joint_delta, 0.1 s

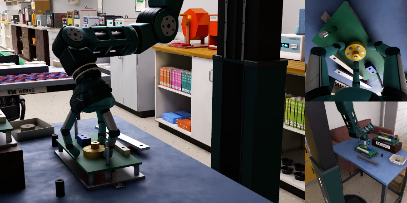R joints -16 16 75 40 -96 84, 422 171 894, -1 0 -100, 41 -91 0, 66, tips 0 -42 152, 36 21 152, -36 21 152. Torso joints 843. Base. Camera 681 1061 1202, -40 -89 -21, -91 41 -1

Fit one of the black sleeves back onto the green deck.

R500498516501489509501t500500500i500500500m500500500 B500500500
